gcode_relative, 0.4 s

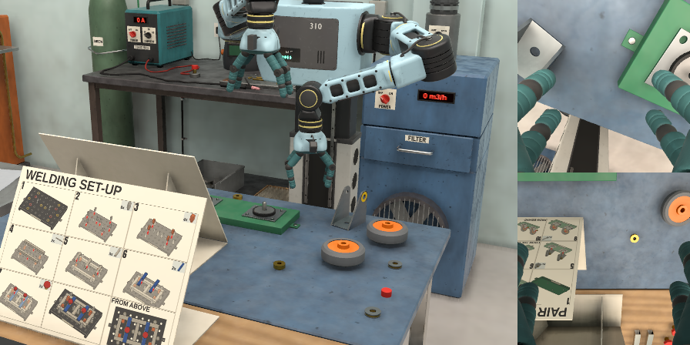R 549 56 1184, 0 0 -100, 0 100 0, 112, tips 19 -66 131, 19 66 131, -19 66 131, -19 -66 131. L 381 123 916, 1 2 -100, 42 -91 -2, 73, tips 19 45 131, 19 -45 131, -19 -45 131, -19 45 131. Base. Camera 1912 662 1495, -86 -38 -33, -41 91 1

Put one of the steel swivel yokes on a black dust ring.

T2 G91 G1 X-27.0 Y62.9 Z2.4 A-1.5 B0.3 C-25.8 S73.6
